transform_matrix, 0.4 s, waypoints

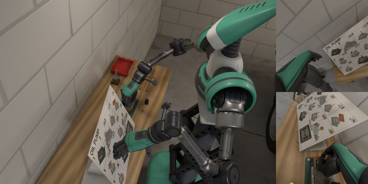R 426 -36 85, 0 1 -100, 67 74 0, 6, tips 15 31 123, 17 60 125, 6 44 68, -9 40 60, -21 40 54. L 373 465 342, 0 0 -100, -100 0 0, 96, tips 15 12 123, 21 -106 124, 4 -106 125, -13 -107 122, -28 -104 102. Base. Camera 390 1023 1132, 0 -74 -67, -99 -9 11
right matrix: -0.742 0.670 -0.004 0.426 0.670 0.742 0.006 -0.036 0.007 0.002 -1.000 0.085; gripper: 0.006; thumb: 0.015 0.031 0.123; index: 0.017 0.060 0.125; middle: 0.006 0.044 0.068; ring: -0.009 0.040 0.060; little: -0.021 0.040 0.054
left matrix: -0.001 -1.000 0.001 0.373 -1.000 0.001 0.000 0.465 0.000 -0.001 -1.000 0.342; gripper: 0.096; thumb: 0.015 0.012 0.123; index: 0.021 -0.106 0.124; middle: 0.004 -0.106 0.125; ring: -0.013 -0.107 0.122; little: -0.028 -0.104 0.102
base: 0.000 0.000 0.000

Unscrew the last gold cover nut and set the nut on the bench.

right matrix: -0.702 0.712 -0.001 0.426 0.712 0.702 0.002 -0.037 0.002 0.001 -1.000 0.085; gripper: 0.000; thumb: 0.016 0.041 0.121; index: 0.017 0.053 0.122; middle: 0.006 0.043 0.072; ring: -0.010 0.040 0.064; little: -0.021 0.039 0.058
left matrix: -0.001 -1.000 0.001 0.373 -1.000 0.001 0.001 0.466 -0.001 -0.001 -1.000 0.342
